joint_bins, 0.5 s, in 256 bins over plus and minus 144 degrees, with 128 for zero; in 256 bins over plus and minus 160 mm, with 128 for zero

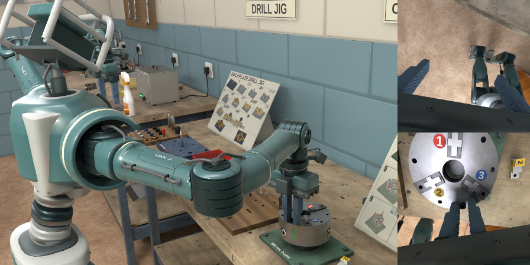R joints 85 78 -85 103 -90 91 -166, 413 -419 109, -1 2 -100, 19 -98 -2, 15. L joints 16 122 14 127 -47 93 -142, 269 318 312, 0 0 -100, 0 -100 0, 110. Torso joints 394. Base. Camera -233 -1080 628, 50 81 -31, 84 -54 -7

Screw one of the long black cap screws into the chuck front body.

128 128 128 128 128 128 134 1 128 128 128 128 128 128 128 255 128 128 128 128
